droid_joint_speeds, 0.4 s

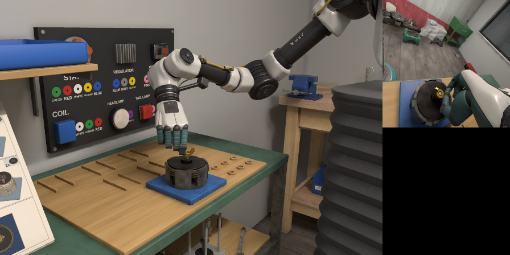R joints 14 42 94 79 -87 -56, 438 -341 100, -1 9 -100, 43 90 8, 0, tips 18 37 106, 19 52 108, 7 44 66, -10 41 59, -20 38 56. Torso joints 437. Base. Camera 905 331 405, -57 -77 -27, -80 60 1

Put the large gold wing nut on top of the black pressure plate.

[0.00, -0.01, -0.02, 0.00, 0.00, -0.02, 0.98, -0.002, -0.030, 0.009, -0.004, 0.028, 0.011, 0.000, 0.000, 0.000, 0.000, 0.000, 0.000, -0.002, 0.001, 0.000, 0.000, 0.000, 0.000, 0.000]
